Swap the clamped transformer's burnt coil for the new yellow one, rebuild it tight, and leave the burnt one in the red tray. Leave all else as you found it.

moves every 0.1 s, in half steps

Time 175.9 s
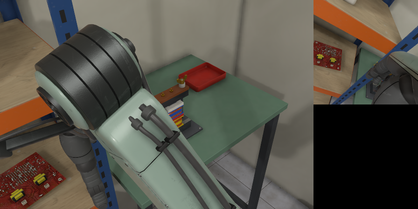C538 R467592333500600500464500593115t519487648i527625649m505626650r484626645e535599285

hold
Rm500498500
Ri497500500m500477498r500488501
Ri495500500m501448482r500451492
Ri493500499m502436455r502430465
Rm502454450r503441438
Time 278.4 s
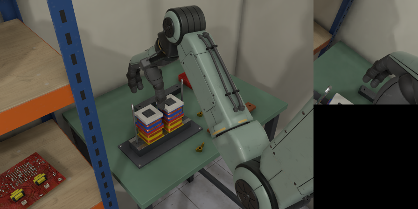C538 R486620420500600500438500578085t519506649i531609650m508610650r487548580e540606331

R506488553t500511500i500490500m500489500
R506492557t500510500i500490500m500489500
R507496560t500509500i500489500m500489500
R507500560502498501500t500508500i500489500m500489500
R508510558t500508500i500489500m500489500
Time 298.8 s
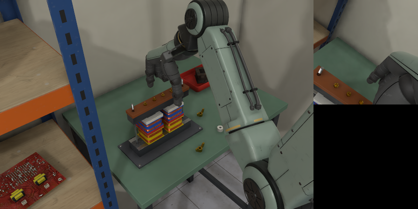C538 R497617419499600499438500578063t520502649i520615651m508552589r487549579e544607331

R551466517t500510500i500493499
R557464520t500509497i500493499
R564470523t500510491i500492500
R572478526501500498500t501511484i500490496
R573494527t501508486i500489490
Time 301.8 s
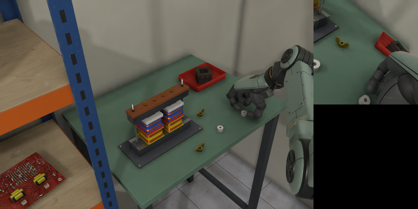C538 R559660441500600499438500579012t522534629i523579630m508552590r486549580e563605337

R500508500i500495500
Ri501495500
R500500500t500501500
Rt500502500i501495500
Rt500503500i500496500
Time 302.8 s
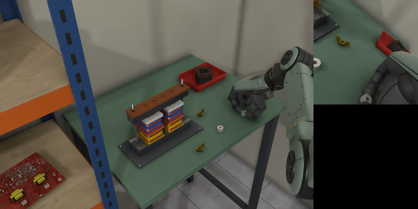C538 R559660441500600500438500579004t523538628i524571629m508553586r487549577e563605337

R494470498t501505499i501495499m500500496r500500497
R484456497t500505499m500500496r500500497
R472446495501498498500i501495498m500500496r500500497
R454434491t500506498i501494497m500500496r500501497
R438426487m500500496r500501497
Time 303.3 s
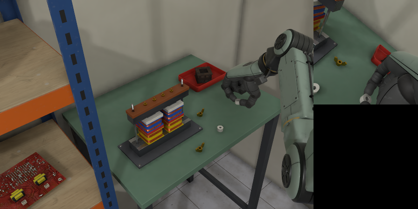C538 R551645439501600501438500578003t523539628i525571630m508553580r486549572e560606336

R430424486
R428424485m500501497r500501497
R427424487499500502500
R429424487
R427424487r500501498
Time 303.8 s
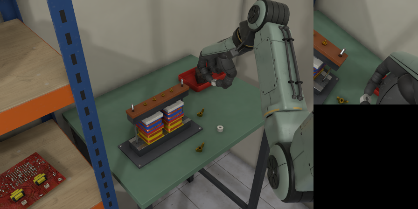C538 R531624435501600501438500578004t523539628i524571630m508554576r486551569e555605337

R426428486
R422448484
R422470484
R434488487
R450502490
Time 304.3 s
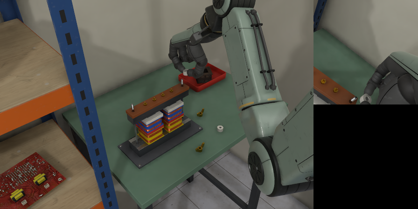C538 R511614431501600500438500578004t523539628i524571630m508554576r486551567e547604340

R475506494
hold
hold
hold
R502506501
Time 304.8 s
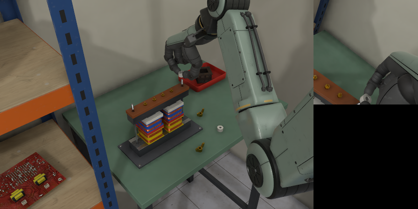C538 R509614431500600500438500578004t523539628i524571630m508554576r486551567e546604340

R502510501
R500510500
R500510500
R501510498
R501508498
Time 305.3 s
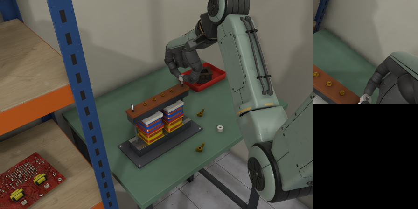C538 R509617431500600500438500578004t523539628i524571630m508554576r486551567e547605338

R500510500
R500512500
hold
hold
hold
R500506500
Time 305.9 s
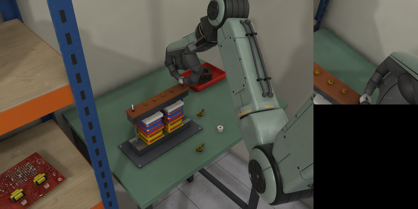C538 R509619431500600500438500578004t523539628i524571630m508554576r486551567e547605337

R500512500
R500514500
R500512500t500504499i501495498
R500508500t500501500i500498500
R500504500t500499500i500501500
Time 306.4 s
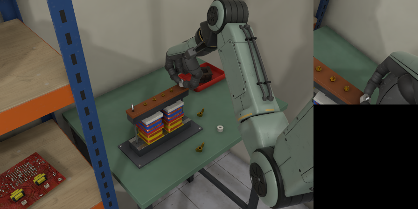C538 R509622431500600500438500578004t523539628i525571631m508554576r486551567e547606336

R500502500
R500502500t500499499i500501499
hold
Rt500497500i499503499
Rt500493501i499509500m500499504r500499504
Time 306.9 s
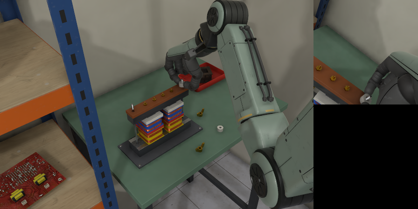C538 R509623431500600500438500578008t522537628i524573630m508554576r486551567e547606336

Rt500493501m500499508r500499506
Rt500497500m500498509r500499507
Rm500500507r500499507
R500492500t500501500m500500505r500499506
R503476499r500499504
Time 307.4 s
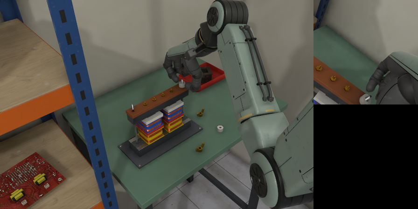C538 R509622431500600500438500578017t522531628i523581630m508552587r487549577e547606336

R505464498m500500502r500499502
R512456498r500499501
R521466496
R532486492
R541512489
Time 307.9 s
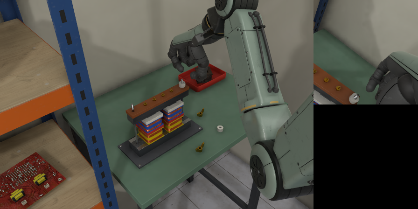C538 R514614430500600501438499578016t522531629i523581630m508552589r487548579e548605339

R553534488
R556558487
R549576488
R544586488
R541588489
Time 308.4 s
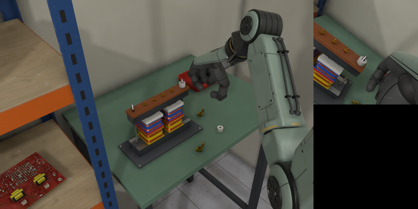C538 R528630426500600500438500578016t522531629i523581630m508552589r487548579e553609327

R539586490
R536580491
R529566493
R522548494
R512528497
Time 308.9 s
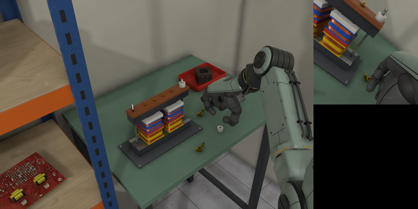C538 R537650424500600500438500578016t522531629i523581630m508552589r487548579e555610320

R505512498
hold
hold
hold
hold
R500512500
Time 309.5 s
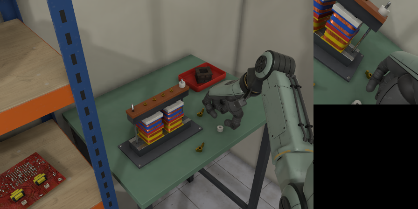C538 R538652424500600500438500578016t522531629i523581630m508552589r487548579e555610319

R500526500
R500532500
R500530500t500502500i500498500
R500524500t500505500i500495500
R500514500
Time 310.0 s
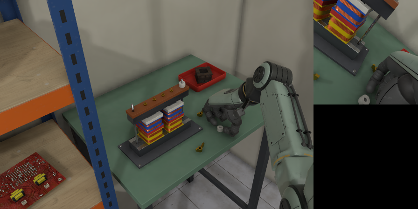C538 R538659424500600500438500578013t522533629i523579630m508552589r487548579e555611318

R500508500i500495500
R500504500i501495500
Rt500501500i501495500
Rt500502500i501495500
Rt500503500i500495500
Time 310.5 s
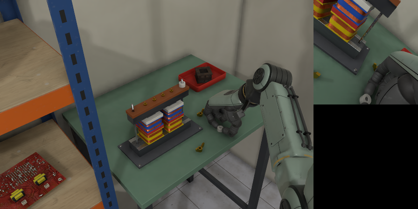C538 R538660424500600500438500578006t522537629i524571631m508552589r487548579e555611318

Rt500499500i500499500
R498498499t500501498i500498498m500500499r500500499
R498486499t501504497i501496497m500500496r500500496
R498472499t501506497
R493458497i501495498m500500496r500500496
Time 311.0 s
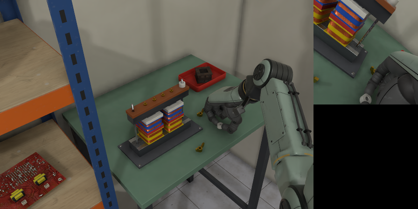C538 R537656424500600500438500578004t523538627i524570630m508552585r487548576e555611318

R484444496t500505499m500500496r500500497
R476428494m500500496r500500497
R471412492i501495498m500500496r500501497
R467406490t500505499i501494498m500500496r500501497
R465408490
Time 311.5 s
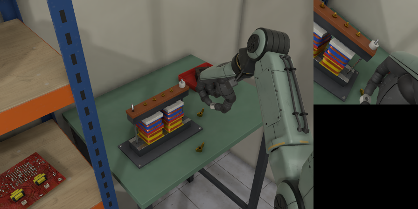C538 R530634422500600501438499578004t523538628i525570630m508552579r487549571e554610321

R452414484m500501497r500501497
R441422481
R427436478
R415450475t500506498m500501499r500502499
R410466472
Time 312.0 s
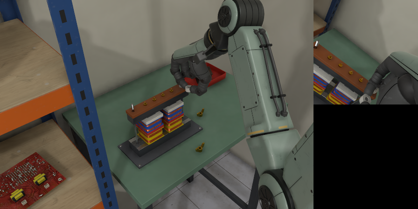C538 R510616415501600501438500578004t522538628i524570631m508554576r487551568e549609326

R406478471
R404484470
R404490470
R410498471
R418504474
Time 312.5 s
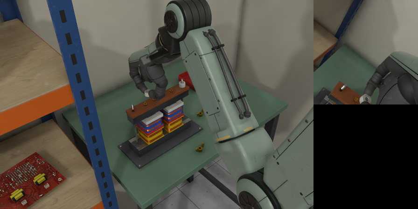C538 R485613407501600500438500578004t522539628i524570631m508554576r487552568e541608327

R435508479
R454508485
R477506492
hold
hold
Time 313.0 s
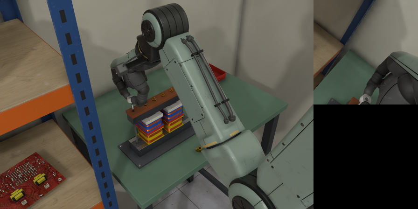C538 R476614405500600500438500578004t522539628i524570631m508554576r487552568e537607326

hold
R502504501
R502508501
R502510501
R500510500
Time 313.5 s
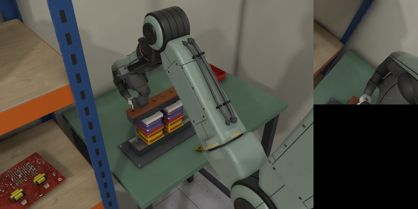C538 R476616405500600500438500578004t522539628i524570631m508554576r487552568e538608325

R500508500
R500508500
R500510500
R500512500
hold
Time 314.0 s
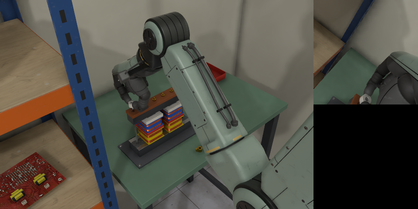C538 R476619405500600500438500578004t522539628i524570631m508554576r487552568e539608324

hold
R500500500
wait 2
R500506500
R500512500
R500514500
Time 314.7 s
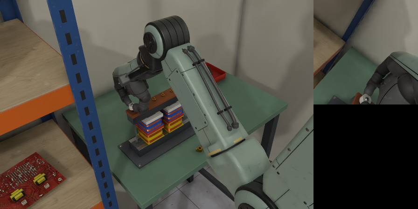C538 R476621405500600500438500578004t522539628i524570631m508554576r487552568e539608323

R500512500t501504499i501495498
R500508500t500501499i500498499
R500504500t500499500i500501500
R500502500
R500502500t500499500i500501500
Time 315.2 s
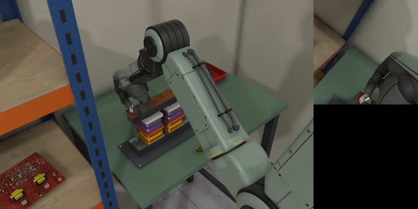C538 R476622405500600500438500578007t522537629i524572631m508554576r487552568e540609323

Rt500499500
Rt500497500i500503499
Rt500493501i499509499m500499504r500499503
Rt500493500i499509499m500500507r500499506
Rt500497500i499506500m500500507r500499506
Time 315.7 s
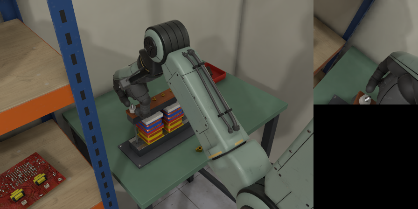C538 R476622405500600500438500578018t522530629i523580630m508553581r487551572e540609322

Rt500501500i500500501m500499510r500498509
R503492499t500501500i499500500r500498507
R504478500t500503499i500497499m500499503r500499503
R509464499t500502500i500499500m500500501r500500501
R518454499i500499500
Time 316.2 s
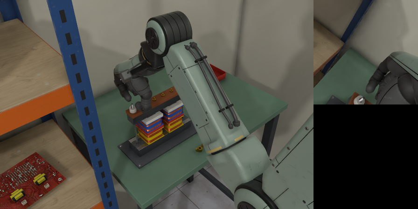C538 R478617405500600500438500578014t522533629i523579630m508552589r487549579e539608324

R530464500498498499500t500503499i500497499m500500499r500500499
R541484500498496499500t500501500i500500501m500500501r500500501
R555506497500494500500i500501500
R571522497500494500500
R583530498500494500500
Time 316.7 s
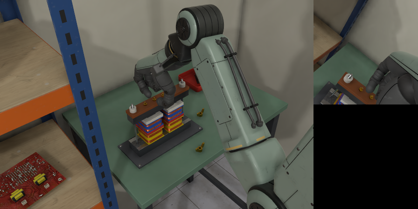C538 R493616404500600500434500575013t522534629i523579630m508552590r487549580e544609322

R590536497500492500500
R586546497498492499500
R579556499499492497500
R568568498501494498500
R555580497
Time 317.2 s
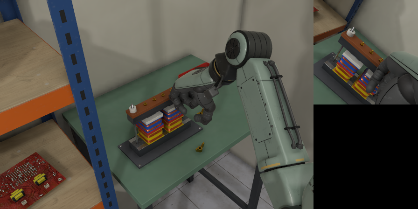C538 R515632404500600500429500571013t522534629i523579630m508552590r487549580e552612311

R538584499
R522584499501498498500
R513572499
R509554499500500500500
R504532500
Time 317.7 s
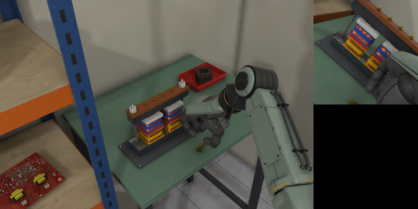C538 R520651403500600500429500570013t522534629i523579630m508552590r487549580e554612303

R500512500
hold
R500500500
hold
R500508500
R500520500
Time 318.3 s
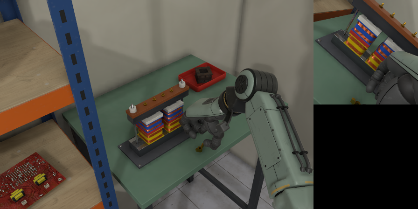C538 R520652404500600500429500570013t522534629i523579630m508552590r487549580e554612302

R500528500
R500530500
R500528500t500504500i500497500
R500520500t500505500i500496500
R501512498i500496501
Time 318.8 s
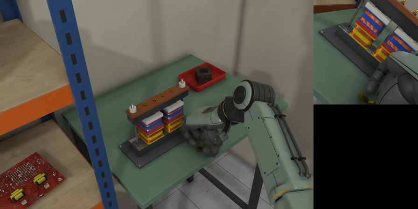C538 R520660404500600500429500570009t522537629i523577630m508552590r487549580e554612301

Ri501496500
Ri501495500
Rt500501500i501495500
Rt500502500i500495500
Rt500503500i500495500
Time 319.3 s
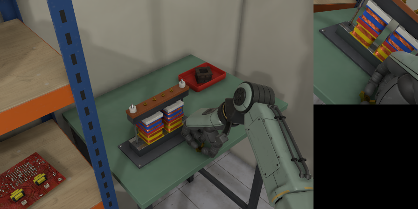C538 R520660404500600500429500570003t522539629i524570631m508552590r487549580e554612301

Rt500499499i500499499
Rt500502498i500498498m500500498r500500498
Rt501504497i501496497m500499496r500500496
R497492501t501505498
R497476501t501506498i501495498m500500496r500500496
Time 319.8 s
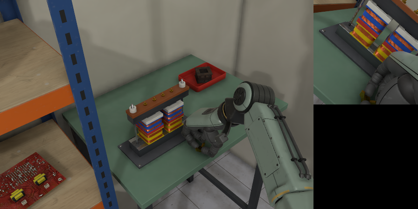C538 R520660404500600500429500570001t523540628i525569630m508551587r487549577e554612301

R497456501m500500496r500500497
R494442499500496500500m500500496r500500497
R485424500t500505499i501495498m500500496r500500497
R478408501498494499500m500500496r500501497
R467406501498488499500
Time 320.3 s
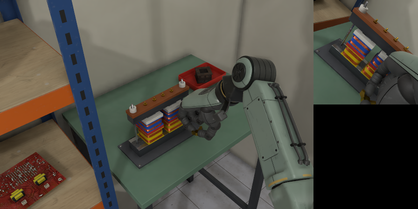C538 R517641404500600500427500568000t523541628i525569630m508552580r487549572e553612306

R451414503500480500500t500505498i501494497m500500497r500501497
R434424502500474500500
R419430502498468499500m500501498r500501497
R412436502497466501500
R412440504497466501500
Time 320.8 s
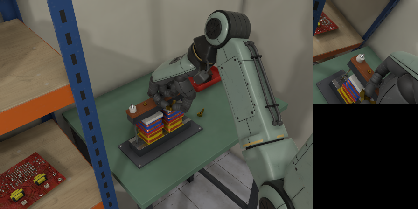C538 R498620404501600500412500548000t523541628i525569630m508553577r487551568e547609324

R414452503499466502500m500502499r500501499
R417470502499468502500
R428488502499474502500
R443502502499480502500
R463508500499486502500
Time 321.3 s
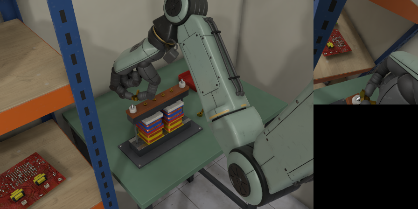C538 R477614405501600500403501522001t523541628i525569630m508554576r487552567e537604338

R487504501
hold
hold
hold
R500506500
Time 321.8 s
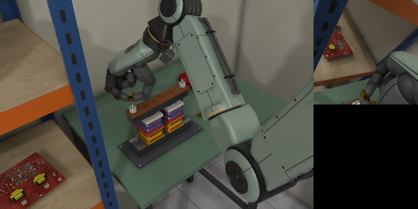C538 R476614405500600500402500520001t523541628i525569630m508554576r487552567e537603338

R502512501
R502512501
R502510501
R500508500
R500508500
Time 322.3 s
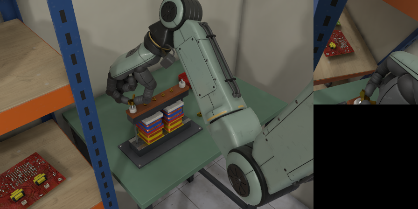C538 R476617405500600500402500520001t523541628i525569630m508554576r487552567e538604337

R500508500
R500508500
R500506500
hold
hold
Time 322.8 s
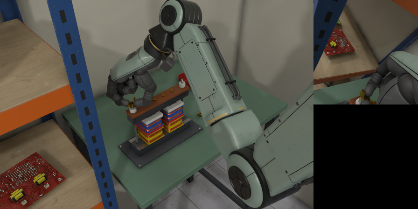C538 R476619405500600500402500520001t523541628i525569630m508554576r487552567e538604336

hold
Rt500502499i500497499
R500500500t500500499i500499500
Rt500499500i500501500
hold
Rt500499500i500501499
Rt500499500i500501500
Rt500494501i499505500m500500501r500500501
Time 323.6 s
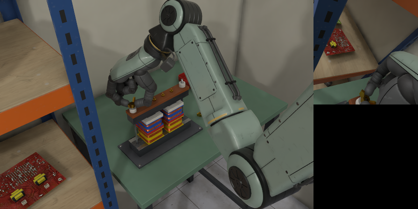C538 R476619405500600500402500520004t522539628i524571630m508554576r487552567e538604336

R500498500t500492501i499510500m500499506r500498506
R500492500t500490501i499512500m500500507
R500488500t500490500i499512500m500500507r500499506
R500486500t499489502i498510500m500500506r500499506
R501484498t496489508i497510506m500499505r500499506
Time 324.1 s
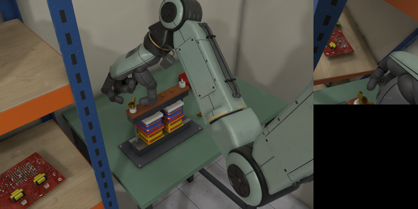C538 R476617405500600500402500520024t522527629i523585631m508554584r487550574e537604337

R501482498t496489514i497510512m500499504
R502484496500502500500t498491515i498511516r500499502
R502488494500508500500t500494511i499506511m500499502
R501492492500516500500t501498504r500500501
R502494490500526500500t501499501i500500501
